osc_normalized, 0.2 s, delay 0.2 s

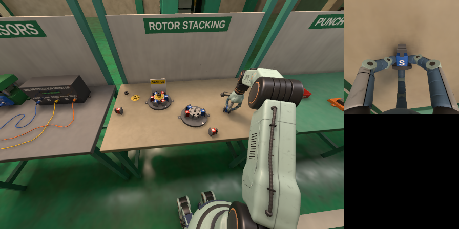R 540 -322 36, 0 0 -100, 63 -78 0, 27, tips 0 -21 146, 20 12 146, -17 10 147. Base. Camera 51 196 639, 64 -12 -76, -18 -98 0

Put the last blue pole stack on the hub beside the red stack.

[0.000, 0.000, 0.000, 0.000, 0.000, 0.000, 0.72, 0.000, 0.032, -0.005, -0.030, -0.017, -0.007, 0.010, -0.007, -0.010, 0.000, 0.000, 0.000]
